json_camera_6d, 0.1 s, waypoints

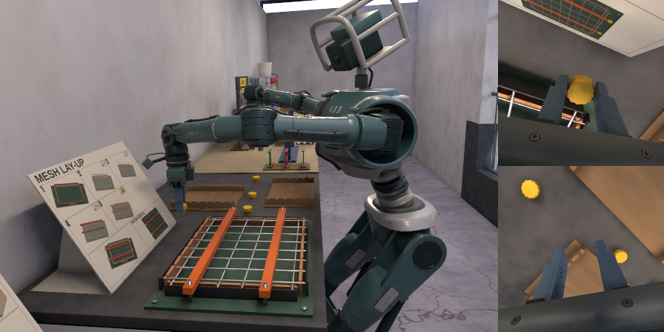R 29 -73 1554, 5 97 22, 73 12 -68, 34. L -198 115 1163, 4 97 22, -1 -22 97, 31. Base. Camera 436, -5 -97 -22
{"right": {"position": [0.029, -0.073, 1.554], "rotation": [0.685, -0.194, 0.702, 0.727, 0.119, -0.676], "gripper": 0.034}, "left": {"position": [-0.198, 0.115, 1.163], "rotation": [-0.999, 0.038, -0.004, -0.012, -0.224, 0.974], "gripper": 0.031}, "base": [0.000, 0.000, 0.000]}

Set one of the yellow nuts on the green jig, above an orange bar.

{"right": {"position": [0.029, -0.073, 1.553], "rotation": [0.685, -0.197, 0.701, 0.727, 0.120, -0.676], "gripper": 0.034}, "left": {"position": [-0.191, 0.097, 1.114], "rotation": [-0.999, 0.042, -0.003, -0.012, -0.225, 0.974], "gripper": 0.000}, "base": [0.000, 0.000, 0.000]}
